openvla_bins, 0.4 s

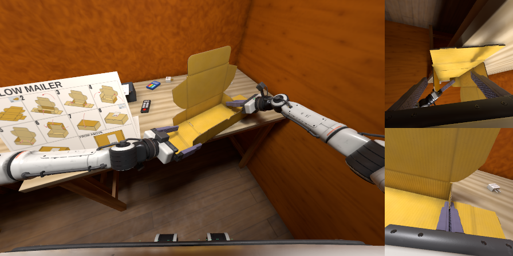R 207 -139 724, -58 -16 80, 75 -50 44, 2. L -25 38 546, 61 -15 78, -71 -52 46, 128. Base. Head -1 49. Camera 1283, 0 -66 -75

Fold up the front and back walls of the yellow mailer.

128 128 128 128 129 128 0 126 129 128 128 128 127 255 128 128 128 128 128
